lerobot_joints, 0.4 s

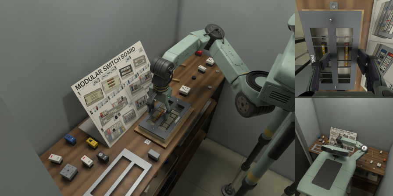R joints 39 107 -78 125 -69 91 -2, 561 167 857, 0 -1 -100, 100 0 0, 76. Torso joints 561. Base. Camera 235 741 1566, 41 -60 -69, -82 -57 1
{"j1.pos": 38.9, "j2.pos": 106.7, "j3.pos": -77.8, "j4.pos": 124.9, "j5.pos": -69.4, "j6.pos": 90.7, "j7.pos": -2.5, "grip.pos": 63, "t1.pos": 561.0, "forward.pos": 0.0, "left.pos": 0.0, "turn_left.pos": 0.0}

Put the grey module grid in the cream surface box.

{"j1.pos": 38.9, "j2.pos": 106.7, "j3.pos": -78.0, "j4.pos": 125.0, "j5.pos": -69.6, "j6.pos": 90.5, "j7.pos": -2.5, "grip.pos": 72, "t1.pos": 561.1, "forward.pos": 0.0, "left.pos": -0.1, "turn_left.pos": 0.0}
